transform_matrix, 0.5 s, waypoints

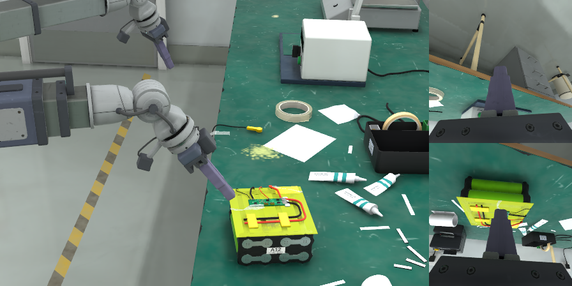R 548 -450 860, 48 -33 -82, 57 82 1, 0. L 869 160 838, 42 -3 -91, 9 100 1, 0. Camera -119 -1177 1525, 57 66 -49, 76 -65 1
right matrix: -0.665 0.575 0.476 0.548 0.472 0.818 -0.328 -0.450 -0.578 0.006 -0.816 0.860; gripper: 0.000
left matrix: -0.904 0.086 0.420 0.869 0.081 0.996 -0.031 0.160 -0.421 0.006 -0.907 0.838; gripper: 0.000

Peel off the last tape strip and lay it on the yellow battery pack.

right matrix: -0.617 0.621 0.483 0.667 0.488 0.784 -0.383 -0.392 -0.617 0.000 -0.787 0.866; gripper: 0.027
left matrix: -0.903 0.086 0.420 0.869 0.081 0.996 -0.032 0.160 -0.421 0.005 -0.907 0.838
